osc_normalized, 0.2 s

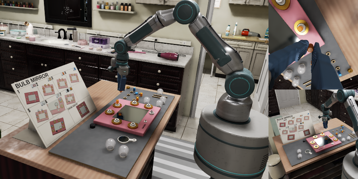R 599 231 123, 3 -1 -100, 89 -45 3, 13. Base. Camera -321 1061 609, 65 -67 -37, -70 -71 6

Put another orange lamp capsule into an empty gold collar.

[-0.121, 0.250, -0.029, -0.005, -0.006, -0.036, 0.82, 0.000, 0.000, 0.000]
